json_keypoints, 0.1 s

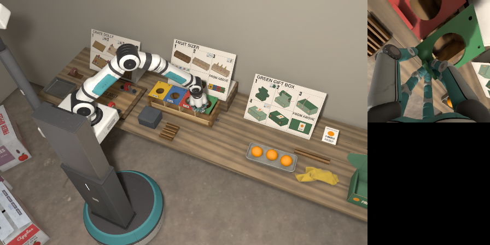R 481 -450 181, 19 0 -98, -1 -100 0, 36, tips 0 -49 147, 11 -4 147, 10 11 149, -10 10 148, -8 -5 147. Base. Camera -664 -1002 1653, 54 32 -78, 43 -90 -7
{"arm": {"points": [458.0, -450.0, 298.5, 481.3, -422.5, 180.7, 480.6, -478.4, 180.8], "thumb": [0.0, -48.7, 147.0], "index": [10.5, -4.0, 147.5], "middle": [10.4, 11.2, 148.6], "ring": [-9.7, 9.8, 148.3], "little": [-8.5, -4.7, 146.7]}, "base": [0.0, 0.0, 0.000]}

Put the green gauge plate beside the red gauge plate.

{"arm": {"points": [475.1, -450.5, 297.3, 500.0, -430.5, 179.9, 499.5, -471.6, 179.9], "thumb": [0.0, -48.8, 147.0], "index": [-2.7, -1.0, 140.1], "middle": [3.5, 6.5, 144.7], "ring": [-3.2, 5.1, 145.0], "little": [6.0, -1.1, 137.7]}}
